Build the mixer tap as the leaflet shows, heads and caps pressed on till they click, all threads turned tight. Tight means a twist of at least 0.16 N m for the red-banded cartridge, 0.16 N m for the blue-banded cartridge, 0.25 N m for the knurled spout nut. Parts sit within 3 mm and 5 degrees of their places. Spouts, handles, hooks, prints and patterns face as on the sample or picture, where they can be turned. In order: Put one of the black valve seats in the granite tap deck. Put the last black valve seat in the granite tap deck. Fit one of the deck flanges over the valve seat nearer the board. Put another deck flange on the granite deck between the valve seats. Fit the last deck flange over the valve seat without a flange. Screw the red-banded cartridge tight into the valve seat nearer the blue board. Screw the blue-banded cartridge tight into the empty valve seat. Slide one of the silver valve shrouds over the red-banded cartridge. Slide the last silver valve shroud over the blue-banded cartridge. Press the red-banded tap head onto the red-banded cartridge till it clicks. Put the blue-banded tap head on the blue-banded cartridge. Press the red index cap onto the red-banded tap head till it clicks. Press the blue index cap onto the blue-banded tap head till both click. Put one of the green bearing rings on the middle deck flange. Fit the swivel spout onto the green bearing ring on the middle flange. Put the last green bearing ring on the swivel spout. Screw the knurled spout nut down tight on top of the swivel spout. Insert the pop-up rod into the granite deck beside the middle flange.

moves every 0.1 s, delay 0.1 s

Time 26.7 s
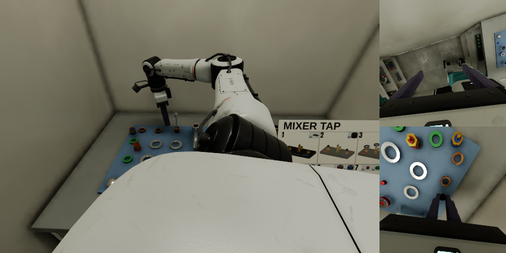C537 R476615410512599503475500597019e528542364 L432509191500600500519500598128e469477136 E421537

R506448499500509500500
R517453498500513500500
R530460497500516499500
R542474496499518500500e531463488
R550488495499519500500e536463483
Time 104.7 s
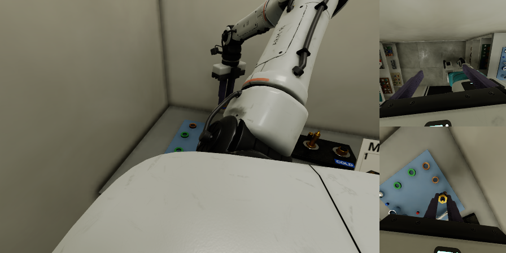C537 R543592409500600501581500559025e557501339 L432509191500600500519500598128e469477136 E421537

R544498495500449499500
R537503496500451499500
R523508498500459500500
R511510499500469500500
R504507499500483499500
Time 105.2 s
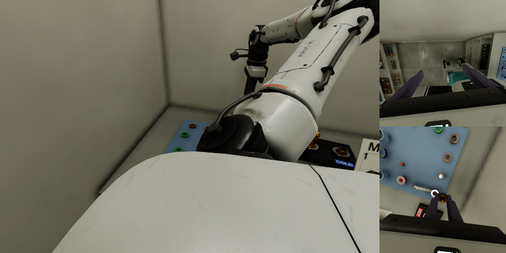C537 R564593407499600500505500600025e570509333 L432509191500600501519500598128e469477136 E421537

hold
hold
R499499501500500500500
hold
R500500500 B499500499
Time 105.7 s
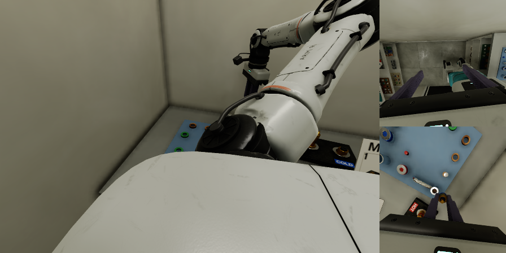C537 R565595407500600500490500600025e571510333 L432509191500600500519500598128e469477136 E421537

B496500491
B490500476
R502499500 B482501460
L502499501 B476501447
R503499499 B472501438
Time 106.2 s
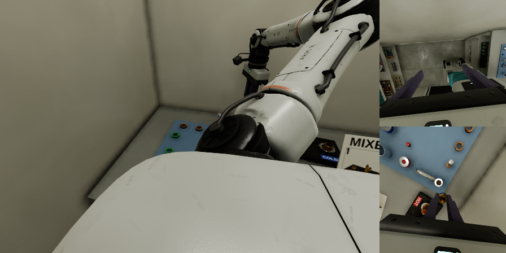C537 R565595407501600500490500600025e571510333 L432509191500600500519500598128e470477136 E421537

B470502433
R501500500 B470502432
B473502437
B477501447
B483501460
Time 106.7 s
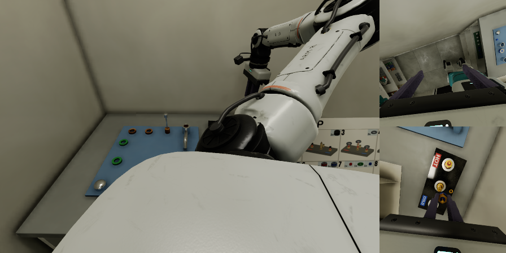C537 R566595407500600500490500600025e571511333 L432509191500600500519500598128e469477136 E421537

R497499500 B490501476
hold
R496500500 L498501499
hold
hold
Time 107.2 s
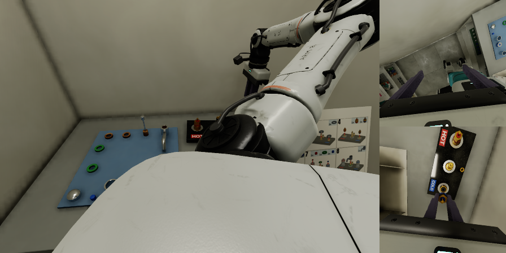C537 R565595407500600500490500600025e571510333 L432509191500600500519500598128e469477136 E421537

hold
R501499500
hold
hold
hold
R500509501
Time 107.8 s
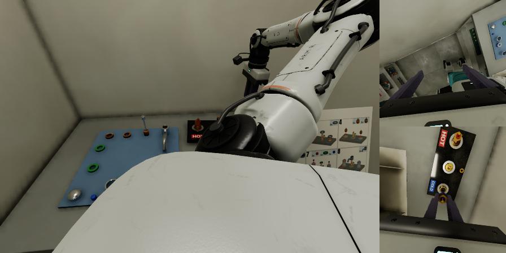C537 R565595407500600500490500600025e571510333 L432509191500600500519500598128e469477136 E421537

R499519501
R499530501
R499536500
R500531500
R500522500
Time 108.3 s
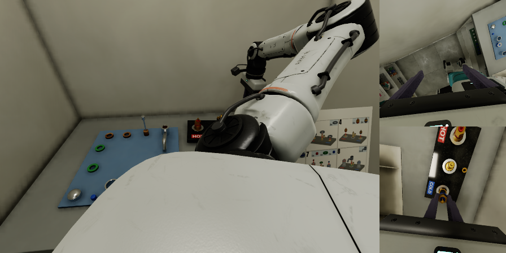C537 R565607407500600500490500600025e571515336 L432509191500600500519500598128e469477136 E421537

R500514500
R500511500
R499513500
R499513500
R500509500
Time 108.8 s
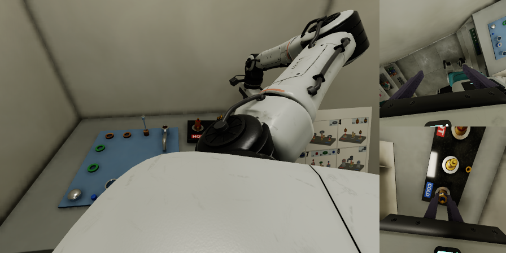C537 R565615407500600501490499600026e571519338 L432509191500600501519499598128e469477136 E421537

hold
hold
R500506500
R500503500499502500500
R500503500499512500500
R500503500499525500500
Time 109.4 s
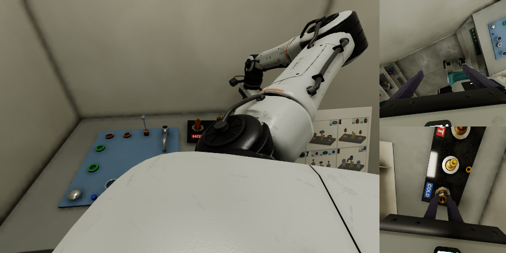C537 R565615407500600500492500600025e571518338 L432509191500600501519499598128e469477136 E421537

R500503500499539500500
R500503500500550500500
R500503499500555500500
R500502499499555501500
R500502499500555501500e491493504
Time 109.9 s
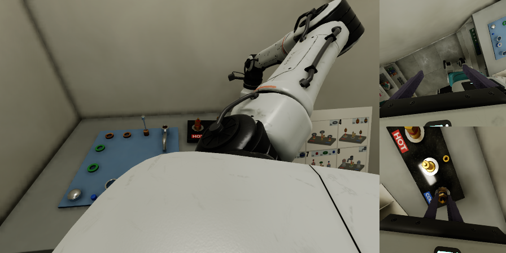C537 R565615407500600500562499579025e567514340 L432509191500600500519500598128e469477136 E421537

R500502499500555500500
R499502499500555500500
R499502499500555500500
R499502499500555500500
R499502499500555500500
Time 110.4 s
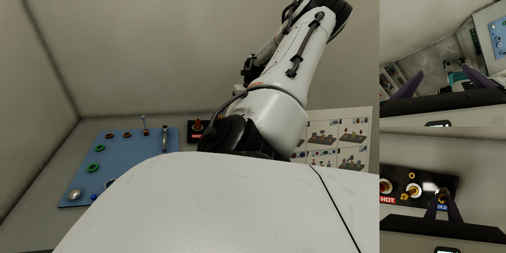C537 R565615407500600500599500489025e560509343 L432509191500600500519500598128e469477136 E421537

R499502499500555501500
R499502499500555501500e487495506
R498501499500556500500
R498501499500556500500
R498501499500555501500
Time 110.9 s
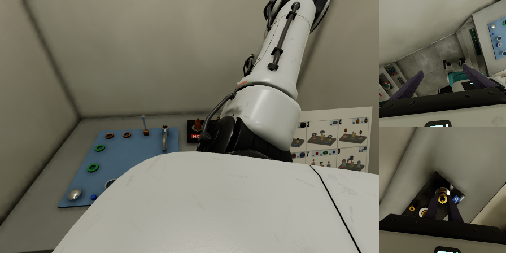C537 R565615407500600500541500409025e551506346 L432509191500600500519500598128e469477136 E421537

R498501499500554501500
R498501500500555500500e485499506
R498501500500555500500
R498501500500554501500
R498501500500554501500
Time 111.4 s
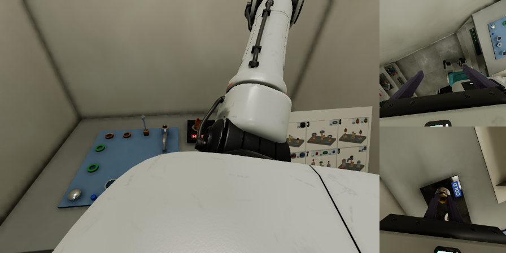C537 R565615407500600500443500418025e542505350 L432509191500600500519500598128e469477136 E421537

R498501500500555500500
R498500500500553500500
R498500500500544500500
R499500501500533500500
R499500501500518500500
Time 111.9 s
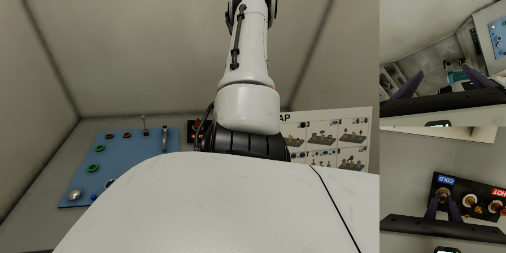C537 R565615407500600500400500499025e533506353 L432509191500600500519500598128e469477136 E421537

hold
hold
R499500501500500500515
hold
hold
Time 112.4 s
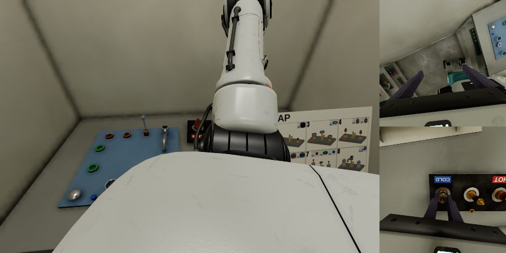C537 R565615407500600500401500516025e532506354 L432509191500600500519500598128e469477136 E421537

hold
R500500500500497500500
R500500500500487500500
R501500500500475500500
R501500500500462500500e515496494
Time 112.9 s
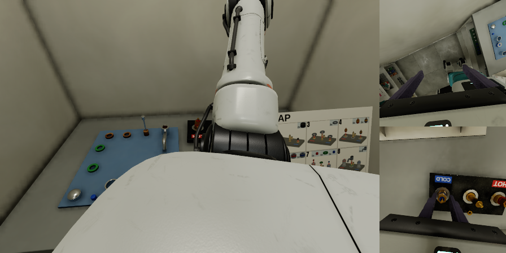C537 R565615407500600500400500503040e533506353 L432509191500600500519500598128e469477136 E421537

R500500500500452500500
R500500500500448500500
R501499500500447500500
R500499500500447500500
R500500500500447500500
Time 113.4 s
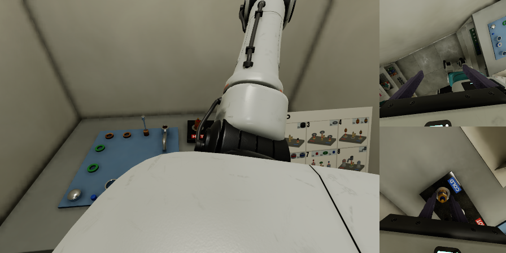C537 R565615407500600500437500422040e541505350 L432509191500600500519500598128e469477136 E421537

R500501500500447500500
R500500500500448500500
R500499500500448500500
R500500500500447500500e520504492
R500500500500447500500
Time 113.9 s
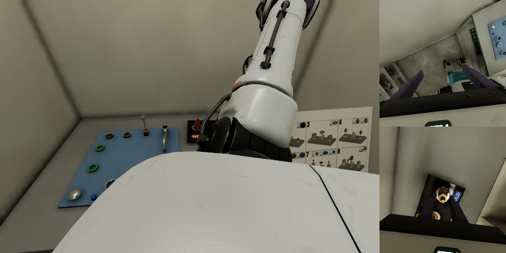C537 R565615407500600499531499405040e549505347 L432509191500600500519500598128e469477136 E421537

R500500500501447501500
R500500500500447501500
R500500500500448500500
R500500500500448500500
R500500499500447500500
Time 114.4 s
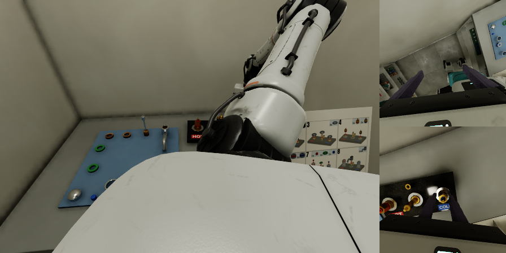C537 R565615407500600500597500475040e559509343 L432509191500600500519500598128e469477136 E421537

R500500500501447500500
R500500500500447500500
R500500500500447500500
R500500500500447500500
R500500500500447500500
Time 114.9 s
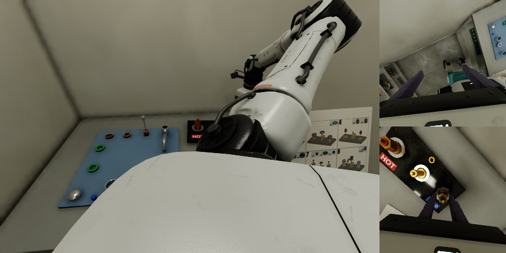C537 R565615407500600500573500568040e565513340 L432509191500600500519500598128e469477136 E421537

R500500500500448500500e512513495
R500500500500448500500
R500500500500449500500
R500500500500457500500
R500500500500468500500
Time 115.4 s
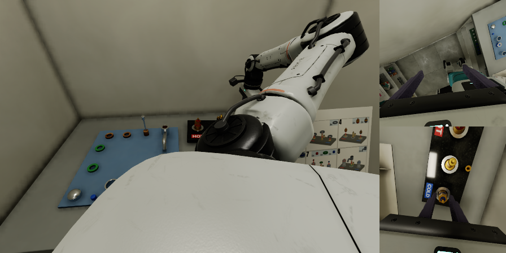C537 R565615407500600500486500599040e571519338 L432509191500600500519500598128e469477136 E421537

R500500500500482500500
hold
hold
R499500500500500500477
hold
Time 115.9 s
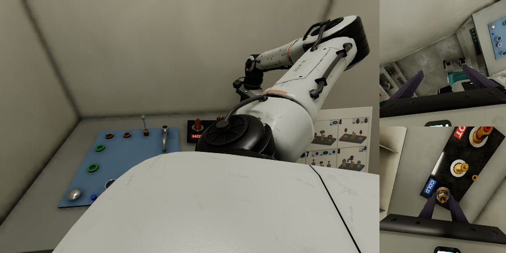C537 R565615407500600500464500593040e572520337 L432509191500600500519500598128e469477136 E421537

hold
hold
hold
hold
R500500500500503500500
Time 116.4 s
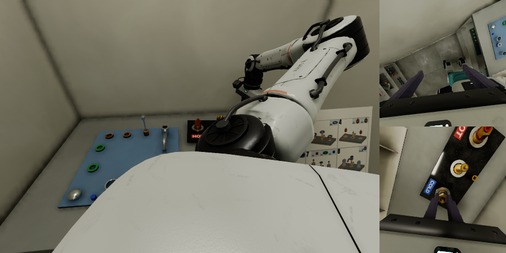C537 R565615407500600500464500593025e572520337 L432509191500600500519500598128e469477136 E421537

R500500500500513500500
R500500500500525500500
R500500500500538500500
R500501500500548500500
R500500500499552500500
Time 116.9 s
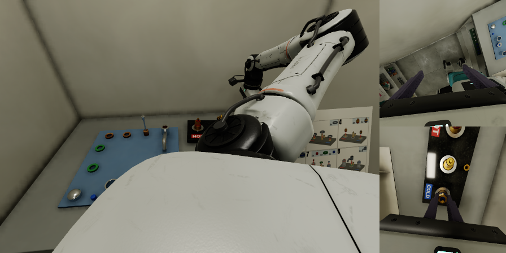C537 R565615407500600500508500600025e571518338 L432509191500600500519500598128e469477136 E421537

R500500500499553500500
R500500499500554500500e492492504
R500500499500554500500
R500500499500553500500
R500500499500553500500
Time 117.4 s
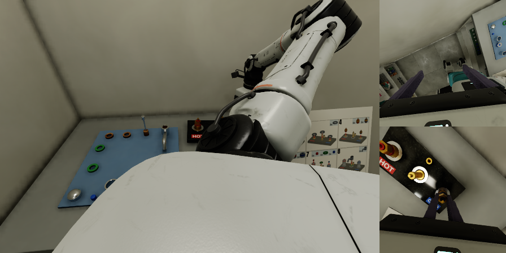C537 R565615407500600500588500547025e565513340 L432509191500600500519500598128e469477136 E421537

R499500499500554500500
R499500499500554500500
R499500499500553501500
R499500499500553501500
R499500499500553500500
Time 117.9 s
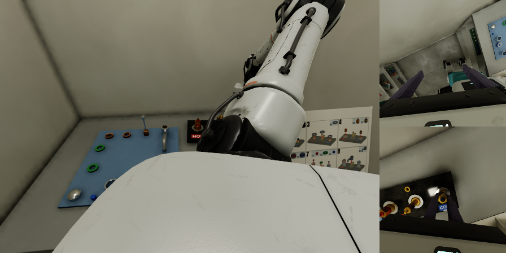C537 R565615407500600500587500450025e558508343 L432509191500600500519500598128e469477136 E421537

R498500499500553500500e487495505
R498500499500553501500
R498500499500554501500
R498500499500554500500
R498500499500553500500
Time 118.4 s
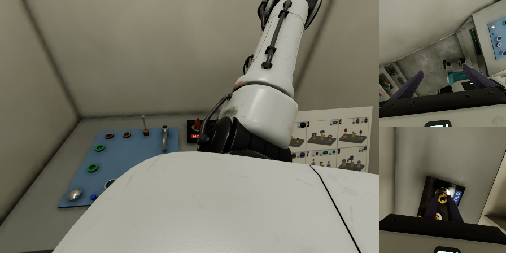C537 R565615407500600500504500400025e550505347 L432509191500600500519500598128e469477136 E421537

R498500500500553501500
R498500500500553501500
R498500500500553500500
R498500500500553500500
R498500500500554501500e487502505
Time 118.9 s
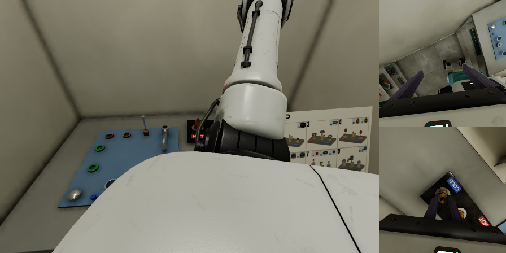C537 R565615407500600500418500442025e540505351 L432509191500600500519500598128e469477136 E421537

R498500500500552500500
R499500501500543500500
R499500501500532500500
R499500501500518500500
hold
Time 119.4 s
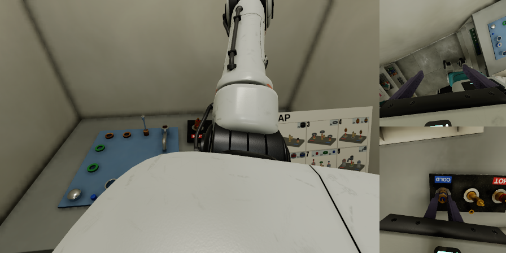C537 R565615407500600500401500517025e533506353 L432509191500600500519500598128e469477136 E421537

hold
R499500501500499500515
hold
hold
hold
R500500500500498500500
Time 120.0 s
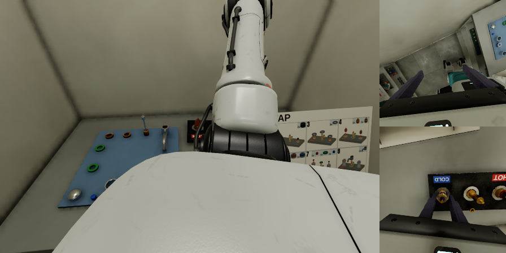C537 R565615407500600500402500519040e532506354 L432509191500600500519500598128e469477136 E421537

R501500499500488500500
R501500500500475500500
R500500500500461500500
R500500500500452500500
R500500500500448500500e519497493
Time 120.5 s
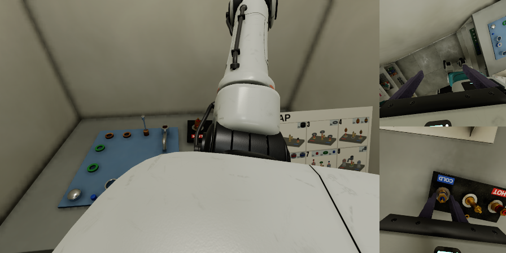C537 R565615407500600500401500484040e535506352 L432509191500600500519500598128e469477136 E421537

R501500500500447500500
R501499500500447500500
R500500500500447500500
R499500500500447500500
R500500500500448500500
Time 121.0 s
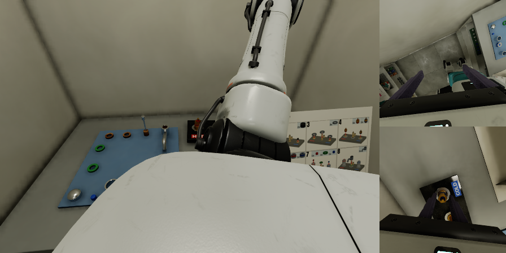C537 R565615407500600500460500408040e544505349 L432509191500600500519500598128e469477136 E421537

R500500500500448500500
R500500500500447500500
R500500500500447500500e519504491
R500500500500447501500
R500500500500447501500
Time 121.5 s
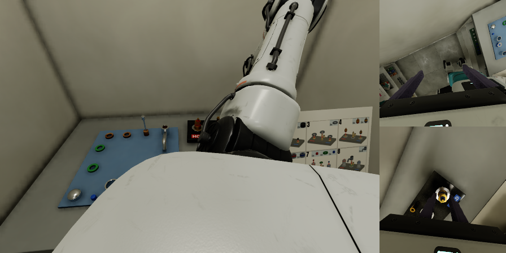C537 R565615407500600500555499417040e553507345 L432509191500600500519500598128e469477136 E421537

R500500500501448500500
R500500500501448500500
R500499500500447500500
R500500500500447500500
R500500500500447500500
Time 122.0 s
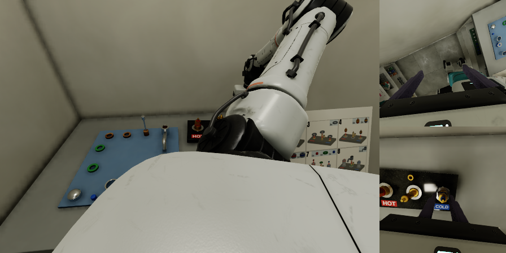C537 R565615407500600500600500501040e562510342 L432509191500600500519500598128e469477136 E421537

R500500500500447500500
R500500500500447500500
R500500500500447500500
R500500500500447500500
R500500500500448500500e511512496
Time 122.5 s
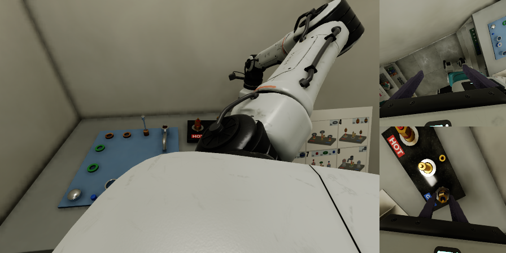C537 R565615407500600500553500585040e568515339 L432509191500600500519500598128e469477136 E421537

R500500500500449500500
R500500500500457500500
R500500500500468500500
R499500500500483500500
R500500500500494500500
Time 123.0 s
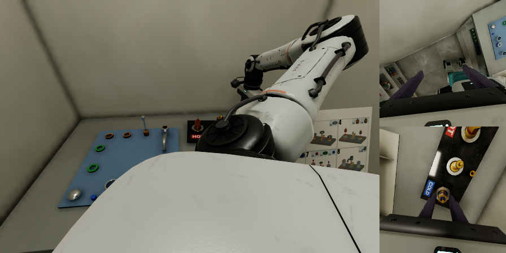C537 R565615407500600500472500596040e572520338 L432509191500600500519500598128e469477136 E421537

hold
R500500500500501500477
hold
hold
hold
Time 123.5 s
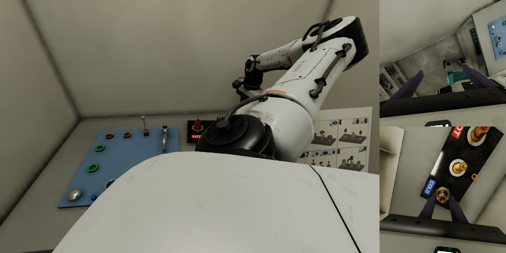C537 R565615407500600500467500594032e572520337 L432509191500600500519500598128e469477136 E421537

hold
hold
R500500500500502500500
R500500500500512500500
R500500500500525500500
R500500500500538500500
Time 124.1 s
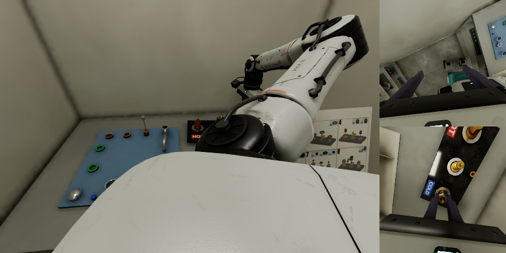C537 R565615407500600500480500598025e572520338 L432509191500600500519500598128e469477136 E421537

R500500500500548500500
R500500500500552500500
R500500500500553500500e492493504
R500500499499553500500
R500500499500553500500
